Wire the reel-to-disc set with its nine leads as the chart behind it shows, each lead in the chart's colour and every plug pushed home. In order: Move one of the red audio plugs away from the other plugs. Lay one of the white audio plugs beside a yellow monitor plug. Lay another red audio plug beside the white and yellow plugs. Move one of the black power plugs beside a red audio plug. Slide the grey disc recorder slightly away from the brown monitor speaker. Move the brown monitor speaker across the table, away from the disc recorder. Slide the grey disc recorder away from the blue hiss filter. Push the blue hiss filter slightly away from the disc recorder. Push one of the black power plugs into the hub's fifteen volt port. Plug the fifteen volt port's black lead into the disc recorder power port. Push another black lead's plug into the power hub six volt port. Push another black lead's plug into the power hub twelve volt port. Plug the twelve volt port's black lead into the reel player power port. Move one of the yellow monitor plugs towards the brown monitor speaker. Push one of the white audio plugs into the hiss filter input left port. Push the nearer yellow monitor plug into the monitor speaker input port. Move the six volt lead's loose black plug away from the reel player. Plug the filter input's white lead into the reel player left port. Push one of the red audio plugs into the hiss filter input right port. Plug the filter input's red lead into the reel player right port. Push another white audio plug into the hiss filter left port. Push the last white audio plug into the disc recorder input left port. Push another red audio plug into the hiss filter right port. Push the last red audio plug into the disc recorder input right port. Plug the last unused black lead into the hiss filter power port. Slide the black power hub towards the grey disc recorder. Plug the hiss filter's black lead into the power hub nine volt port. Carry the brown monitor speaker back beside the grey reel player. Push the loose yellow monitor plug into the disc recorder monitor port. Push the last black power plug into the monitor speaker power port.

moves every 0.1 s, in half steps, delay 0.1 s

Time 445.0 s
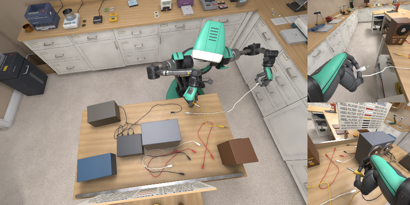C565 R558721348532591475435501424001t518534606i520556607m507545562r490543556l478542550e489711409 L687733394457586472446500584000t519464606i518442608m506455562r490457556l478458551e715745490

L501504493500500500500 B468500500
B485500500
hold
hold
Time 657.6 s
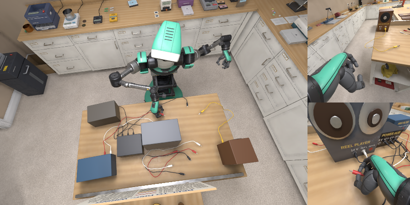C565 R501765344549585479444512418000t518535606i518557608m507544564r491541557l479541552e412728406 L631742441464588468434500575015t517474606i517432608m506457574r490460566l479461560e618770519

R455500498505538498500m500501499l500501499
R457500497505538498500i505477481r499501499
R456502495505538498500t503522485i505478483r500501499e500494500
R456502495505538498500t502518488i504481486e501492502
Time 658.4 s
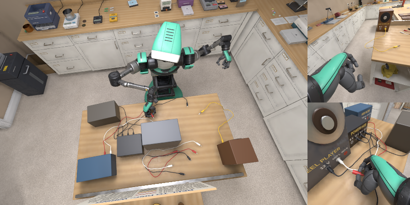C565 R483766342537585462412520457000t518535606i518557608m507545563r490543555l478542551e411727406 L631742441464588468434500575015t517474606i517432608m506457574r490460566l479461560e618771519

R471524465504534489500t501510494i503488492
R476528456504530489500
R484524454503524492500
R492516462500516496500
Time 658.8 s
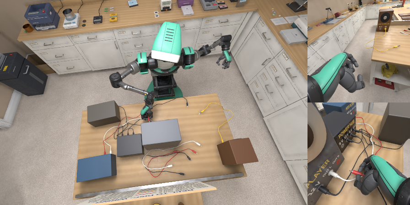C565 R476771333532583455405528483002t518535606i518556608m507546562r490544555l478542550e415730403 L631742441464588468434500575015t517474606i517432608m506457574r490460566l479461560e618771519

R497506473t501514493i503486491m500499501l500500501
R499502487
hold
Rl501500500
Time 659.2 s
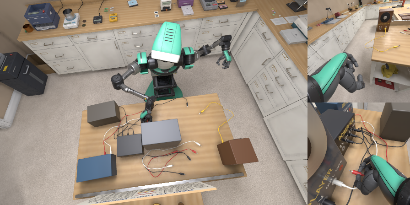C565 R476772328531583454405529488001t518535606i519556608m507545563r490544555l478542551e416730401 L631742441464588468434500575015t517474606i517432608m506457574r490460566l479461560e618771519

hold
hold
R501500497
R501500493
R502500490500502500500
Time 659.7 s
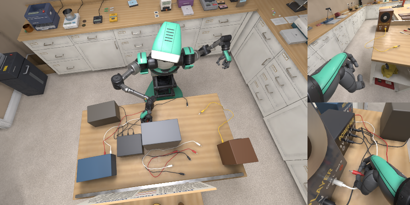C565 R476772328531583454405529488001t518535606i519556608m507545563r490544555l478542550e416730401 L631742441464588468434500575015t517474606i517432608m506457574r490460566l479461560e618771519

R501500488e507492497
R501500488
R501498488
R501500488
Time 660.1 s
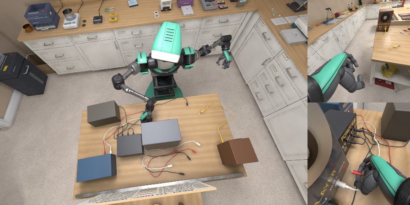C565 R476772325531583453405529488001t518535606i519556608m507545563r490544555l478542550e418729401 L631742441464588468434500575015t517474606i517432608m506457574r490460566l479461560e618771519

R501500488499502498500
R501500488
R501500488500502500500
R500500489
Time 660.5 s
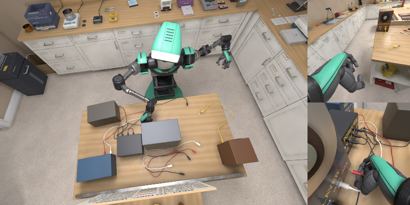C565 R477773322531583453405529490001t518535606i519556608m507545563r490544555l478542550e420730399 L631742441464588468434500575015t517474606i517432608m506457574r490460566l479461560e618771519

R500500491
R500500491
R503498492
R501498493
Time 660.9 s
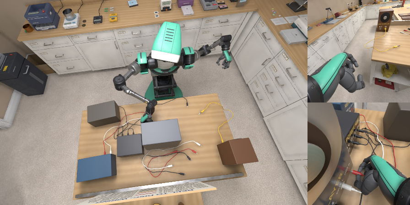C565 R477773320530583453405529490001t518535606i519556608m507545563r490544555l478542550e421730398 L631742441464588468434500575015t517474606i517432608m506457574r490460566l479461560e618771519

R501496493
R502496490t502513493
R501496488
Rt503515492i504484489
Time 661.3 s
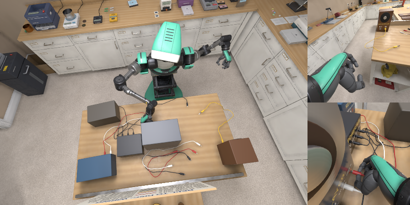C565 R477772319530583453405529490001t517535606i519556608m507545563r490544555l478542550e422730398 L631742441464588468434500575015t517474606i517432608m506457574r490460566l479461560e618771519

R501500502t503518489i504482486
Rt503518490
hold
hold
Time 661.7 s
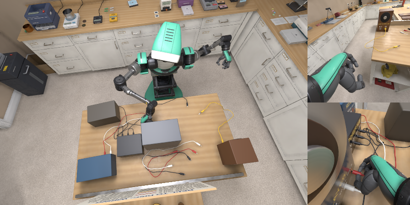C565 R477772319530583453405529490001t518535606i519556608m507545563r490544555l478542550e422730398 L631742441464588468434500575015t517474606i517432608m506457574r490460566l479461560e618771519

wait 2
Rt503522486i505479483
R500498500503498501500t503524485i506477481
R500498496504498500500
R500498491502500499500t503521487i505479483
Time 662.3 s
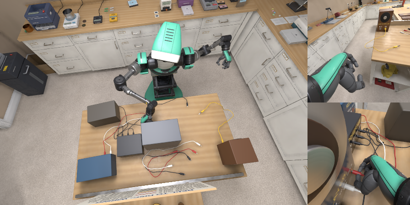C565 R477772319530583454405529489001t518535606i518556608m507545563r490544555l478542550e422730398 L631742441464588468434500575015t517474606i517432608m506457574r490460566l479461560e618771519

R501498488500504500500t502517491i504482487m500501499
R503500486
R504500483500506500500t503519489i505480485
R503500481t504521487i505479483
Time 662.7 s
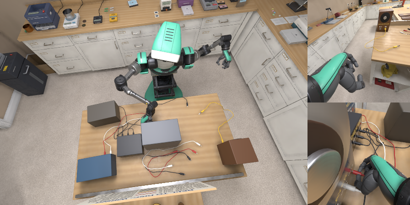C565 R477772318530584454405529491001t516535606i518557608m507546562r490544555l478542550e424730397 L631742441464588468434500575015t517474606i517432608m506457574r490460566l479461560e618771519

R504500479497506499500t505523485i506477480m500499501
R504500479i506477481
R503500486500502500500t505523484i505477482
hold
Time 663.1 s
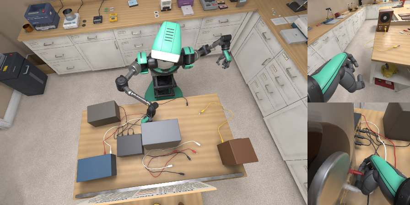C565 R477772316528584453405529495000t516536605i518557608m507545562r490544555l478542550e426730396 L631742442464588468434500575015t517474606i517432608m506457574r490460566l479461560e618771519

hold
R498500496498496501500t504519488i504480486
R498500505498492501500t502508497i502491496
R498500505500492500500t500499500i499500500
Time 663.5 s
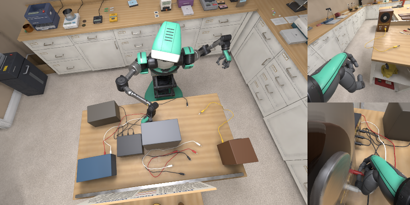C565 R477772317528584453404529494000t516536606i519557608m507545563r490544555l478542550e425730396 L631742442464588468434500575015t517474606i517432608m506457574r490460566l479461560e618771519

R500498504i499501500
R500494509t499498500i499502500
R500488515t499498499i500502499
R502478525t499494500i499505499m500500501r500499501l500500501
